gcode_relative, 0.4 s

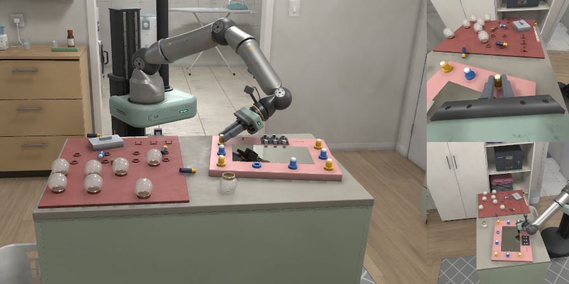R 618 -65 53, -27 -82 -50, -95 31 0, 16. Base. Camera 1679 -988 563, -72 60 -35, 63 78 3

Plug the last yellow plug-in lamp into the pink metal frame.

G91 G1 X0.4 Y-0.4 Z-10.2 A0.0 B0.0 C0.0 S0.0
